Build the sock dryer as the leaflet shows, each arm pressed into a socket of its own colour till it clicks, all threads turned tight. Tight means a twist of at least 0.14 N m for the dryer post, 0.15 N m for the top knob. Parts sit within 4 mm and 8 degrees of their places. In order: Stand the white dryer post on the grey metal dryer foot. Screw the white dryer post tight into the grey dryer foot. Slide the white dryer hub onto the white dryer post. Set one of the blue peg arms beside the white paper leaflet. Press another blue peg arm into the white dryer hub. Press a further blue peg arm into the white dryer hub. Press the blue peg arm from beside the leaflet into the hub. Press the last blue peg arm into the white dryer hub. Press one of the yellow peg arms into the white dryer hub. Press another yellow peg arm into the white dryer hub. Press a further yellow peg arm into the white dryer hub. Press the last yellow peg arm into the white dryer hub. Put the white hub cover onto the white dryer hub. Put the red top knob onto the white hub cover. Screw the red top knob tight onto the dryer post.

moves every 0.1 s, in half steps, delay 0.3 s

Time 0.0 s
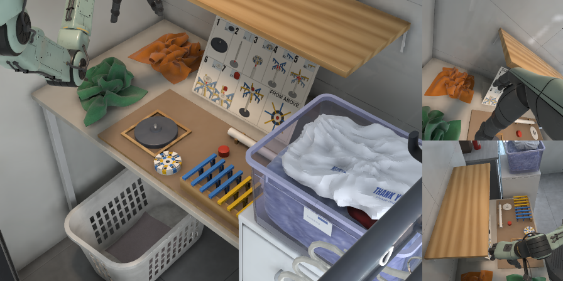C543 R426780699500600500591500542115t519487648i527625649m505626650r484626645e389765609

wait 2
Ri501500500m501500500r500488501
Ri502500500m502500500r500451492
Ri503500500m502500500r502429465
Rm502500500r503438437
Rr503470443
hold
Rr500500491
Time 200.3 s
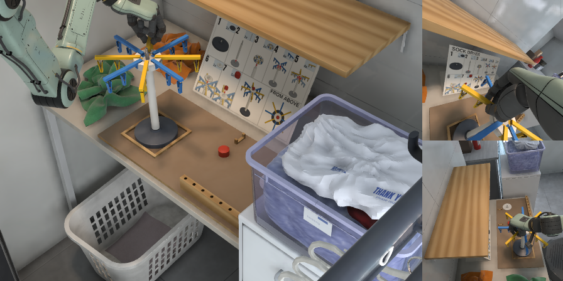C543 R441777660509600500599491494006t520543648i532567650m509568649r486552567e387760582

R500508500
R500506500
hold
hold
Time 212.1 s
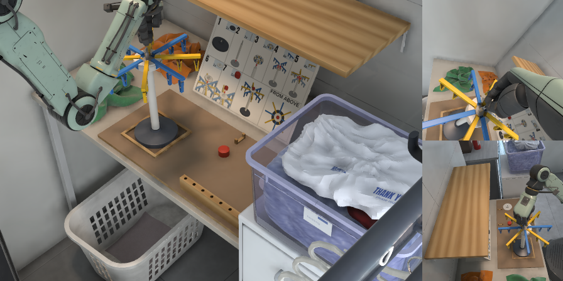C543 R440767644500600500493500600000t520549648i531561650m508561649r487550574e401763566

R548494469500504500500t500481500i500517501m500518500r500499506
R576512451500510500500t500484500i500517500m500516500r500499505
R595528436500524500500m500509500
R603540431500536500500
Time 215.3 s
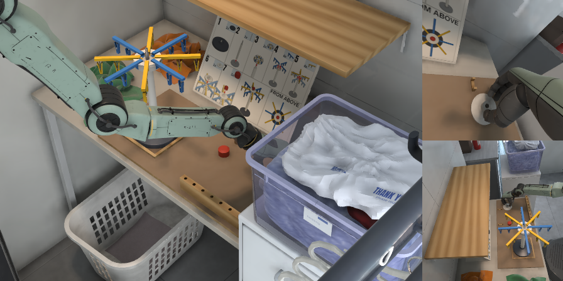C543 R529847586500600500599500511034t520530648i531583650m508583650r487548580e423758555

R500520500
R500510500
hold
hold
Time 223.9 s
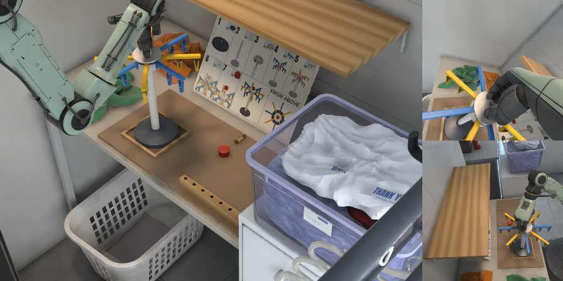C543 R439775644500600500485500599021t519533649i531573650m507574650r487552567e399765563

Rt500493500i500508500m500508500r500498503
Rt500490500i500512500m500510500r500497507
Rt501490499r500497508
Rt501492499m501504500r500498508
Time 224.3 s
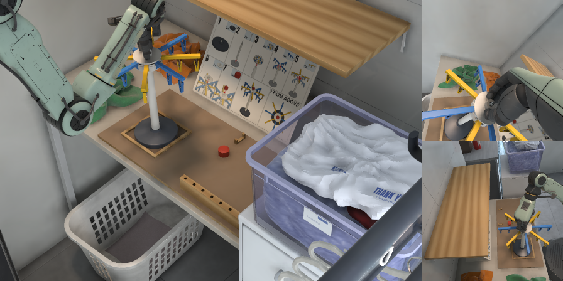C543 R439776644500600500485500599025t519532649i531575650m507577650r487552567e398765562

Rt500497499r500499506
R500498500t500501500i500503500m500502500
R500486500t500501501i499505500m500503500
R502470498t500502501i500503500m500503500
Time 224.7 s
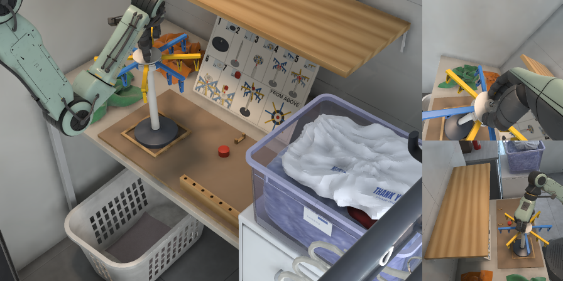C543 R439776644500600500485500599045t520521648i531585650m508586650r487548577e398765562

R515458493
R533456486
R564474470
R595498456500502502500
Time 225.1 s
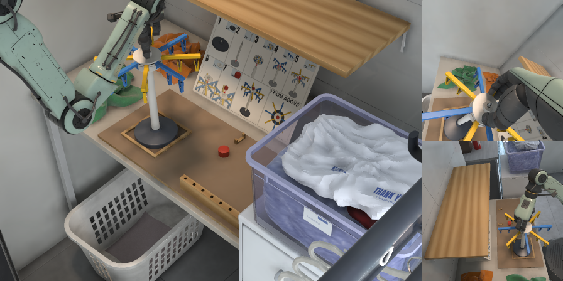C543 R440772643501600500485500599048t520522649i531589650m508589650r487548579e400764564

R614520450500504500500
R616536448500506500500
R612552448500508500500
R606568451500508498500
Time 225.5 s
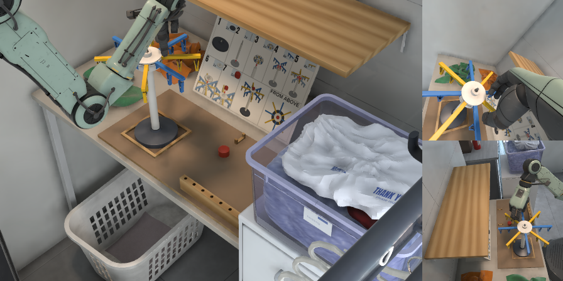C543 R456768636500600500486500599047t520523649i531589650m508589650r487548579e409761565

R597584457498508498500
R587596462498508498500
R572610469500508498500
R556622476500508496500
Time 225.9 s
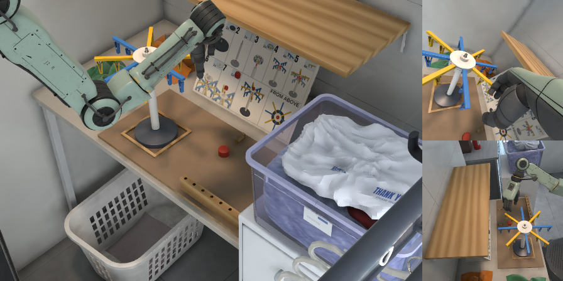C543 R480781625499600501491499600047t520523649i531589650m508589650r487548579e417759561

R535630482500508496500
R519634491500508496500
R502634500498506498500
R490628505498504498500
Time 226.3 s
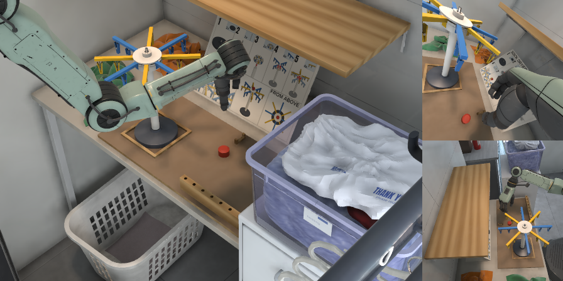C543 R495805618499600501497499600047t520523649i531589650m508589650r487548579e422758558

R483610507500504496500
R481586509
R485558507
R492534503
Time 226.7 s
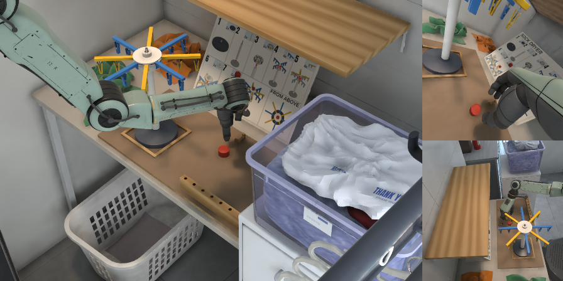C543 R496834618498600500501500600047t520523649i531589650m508589650r487548579e423757558

R498516502
hold
hold
hold
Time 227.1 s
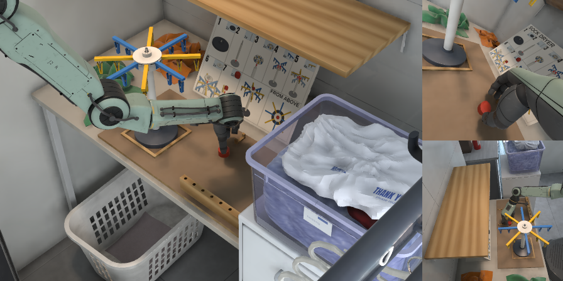C543 R493845619500600500502500600047t520523649i531589650m508589650r487548579e424757559

R498500500
R498504498
R498518498
R500530500t500503500i500498500m500498500
R500530500t500506500i500495500m500495500
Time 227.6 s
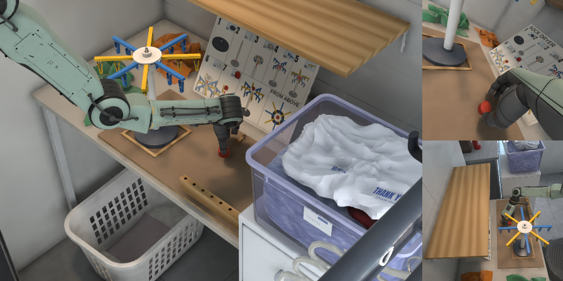C543 R493845619500600500502500600047t520523649i531589650m508589650r487548579e424757559

R500522500m500495500
R500510500t500505500i500495500m500495500
Rt500504500i500495500m500495500
R500500500t500504500i500495500m500495500
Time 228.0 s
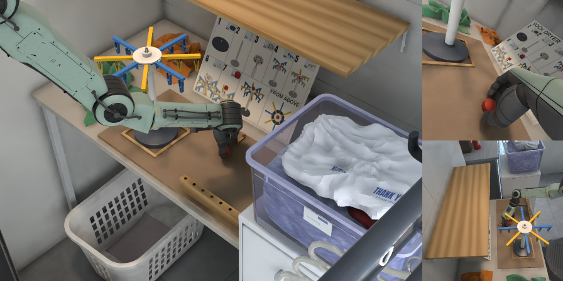C543 R493851619500600500502500600040t520527649i531586650m508586650r487548579e426755560

Rt499505500i500495500m500495500
Rt499500500i500495500m500500499
Rt500502499i500499500m500499499
Rt501509498i499497499m500495498r500500499
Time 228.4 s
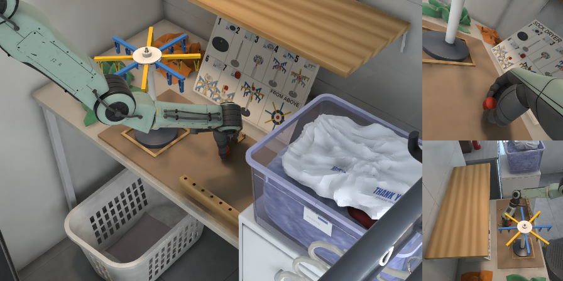C543 R493852619500600500502500600031t520531649i531580650m508581650r487548579e427754561

Rt502517496i499495498m500492498r500500497
R500498500t502521494i498491497m499490497r500500496
R500488500
R504472498m499490497r500500497
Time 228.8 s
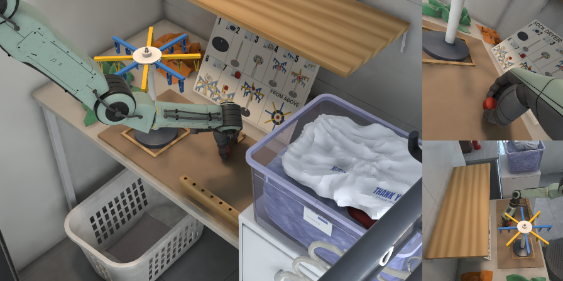C543 R493852619500600500502500600029t520531649i531579650m508580650r487548579e427754561

R513446493502500500500t501518495r500500497
R519420489504498500500r500500497
R513402493508494499500r500501497
R504396496510490497500r500501497
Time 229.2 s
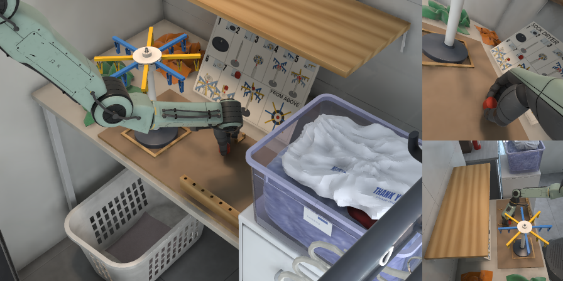C543 R494847619500600500502500600027t520533648i530579650m507580650r487548575e425756560

R492392501512490497500
R475390508512490499500r500501497
R461390515514488497500
R448390522514488497500
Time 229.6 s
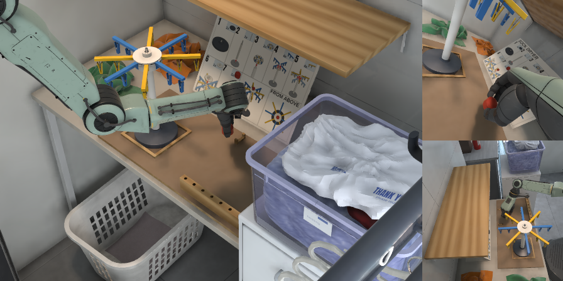C543 R496826617503600507497493600027t520533648i530579650m507580650r487549571e421758556

R436392528514488497500r500502499
R428394533514490497500
R419400537512494497500
R413406540510498499500
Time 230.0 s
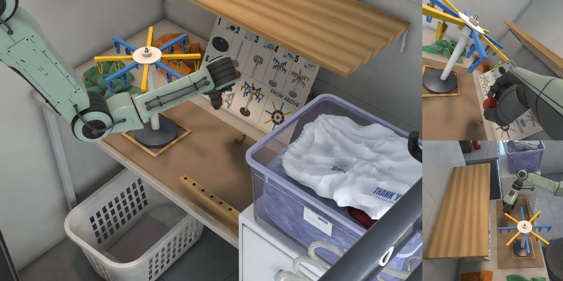C543 R487801622505598518489483598027t520533648i530579650m507580650r487550568e414762554

R409412542
R405416546500498502500
R404426548490496505500
R408438550475490508500
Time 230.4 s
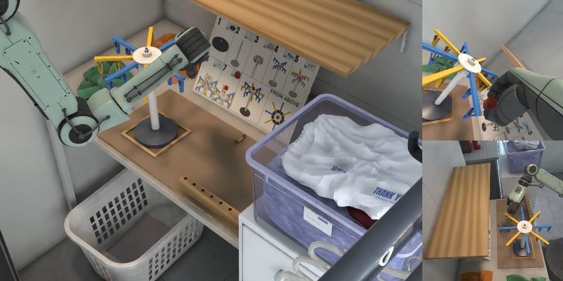C543 R469779630508596526485476596027t520533648i530579650m507580650r487552568e404765553

R421452547467486508500
R435474540469488508500
R452496529479492507500
R473512514490496503500
